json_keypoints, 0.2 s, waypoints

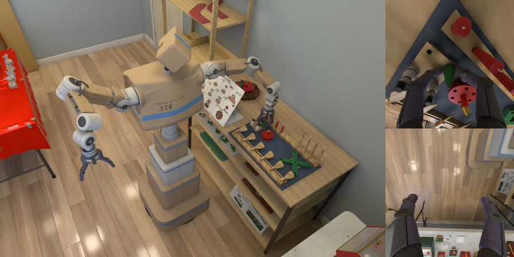R 288 -520 345, 0 0 -100, 0 100 0, 126, tips 0 -74 146, 0 74 147. L 243 620 39, 6 -7 -100, 71 70 0, 24, tips 0 19 146, 0 -21 147. Base. Camera 1149 -550 1417, -59 37 -72, 52 85 2
{"right": {"points": [287.8, -520.1, 465.4, 287.5, -593.2, 345.4, 287.5, -447.1, 345.4], "thumb": [0.0, -74.4, 146.1], "index": [0.0, 73.6, 146.7]}, "left": {"points": [235.9, 628.4, 158.9, 259.0, 636.0, 39.3, 227.5, 604.9, 39.5], "thumb": [0.0, 19.4, 146.4], "index": [0.0, -21.4, 146.9]}, "base": [0.0, 0.0, 0.000]}

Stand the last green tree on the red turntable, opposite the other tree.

{"right": {"points": [287.6, -520.2, 465.4, 287.4, -593.2, 345.4, 287.4, -447.1, 345.4]}, "left": {"points": [235.2, 627.9, 158.2, 252.5, 629.9, 38.7, 232.5, 610.2, 38.8], "thumb": [0.0, 18.4, 146.4], "index": [0.0, -20.4, 146.9]}}
